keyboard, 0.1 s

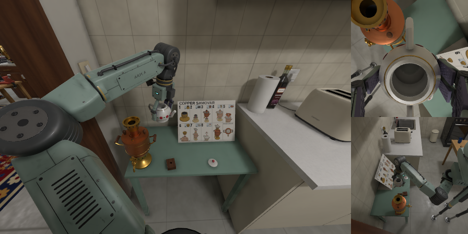R -66 296 464, -15 98 10, 52 -1 85, 92. Base. Camera 647, 0 57 82, 100 0 0

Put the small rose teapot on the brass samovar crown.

> a17 r2 s2 q4 x17
